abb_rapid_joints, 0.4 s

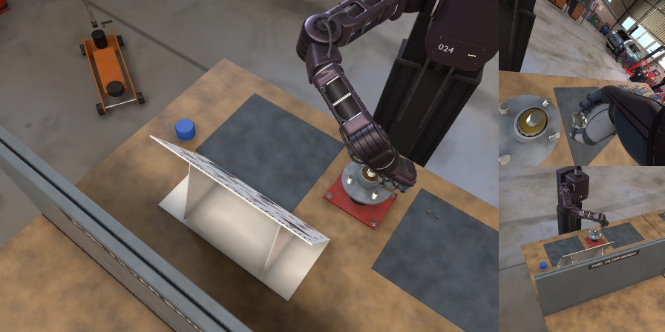R joints 91 33 -100 81 128 -69 -76, 488 -53 166, 0 0 -100, -41 91 0, 25, tips 12 20 105, 20 58 105, 6 58 105, -9 36 47, -18 35 43. Torso joints 735. Base. Camera 1062 -159 974, -50 -22 -84, -41 91 0
MoveAbsJ [90.7,32.7,-99.5,80.9,128.2,-68.5,-75.9], vmax, fine, tool0;
g_MoveTo 25.3;
Set_thumb [12.0,20.3,104.7];
Set_index [19.6,58.0,104.8];
Set_middle [6.2,58.3,105.5];
Set_ring [-8.8,35.6,47.3];
Set_little [-18.3,34.9,43.0];
Set_torso [735.4];
Set_base [0.0,0.0,0.0];

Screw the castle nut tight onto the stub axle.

MoveAbsJ [90.7,32.3,-99.5,80.5,128.2,-68.6,-75.9], vmax, fine, tool0;
g_MoveTo 10.6;
Set_thumb [12.7,35.3,101.2];
Set_index [19.5,52.1,103.4];
Set_middle [5.3,51.0,102.5];
Set_ring [-8.5,35.3,47.4];
Set_little [-17.9,34.9,42.9];
Set_base [-26.5,-33.4,0.0];
